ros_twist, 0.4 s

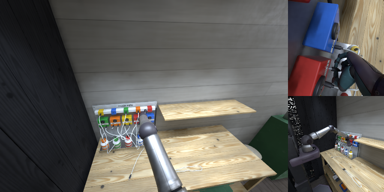R 815 81 224, 50 54 -67, -4 -76 -64, 1, tips 16 34 106, 23 56 108, 7 45 62, -10 44 55, -22 42 50. Base. Camera 34 143 1011, 87 -11 -47, -13 -99 0

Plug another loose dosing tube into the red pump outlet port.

twist: {linear: {x: 0.000, y: 0.000, z: 0.000}, angular: {x: 0.00, y: 0.00, z: 0.00}}
gripper: {position: 0.000}
thumb: {thumb_x: 0.000, thumb_y: 0.000, thumb_z: 0.001}
index: {index_x: 0.000, index_y: 0.000, index_z: 0.000}
middle: {middle_x: 0.000, middle_y: 0.000, middle_z: 0.000}
ring: {ring_x: 0.000, ring_y: 0.000, ring_z: 0.000}
little: {little_x: 0.000, little_y: 0.000, little_z: 0.000}
cmd_vel: {linear: {x: 0.000, y: 0.000}, angular: {z: 0.000}}
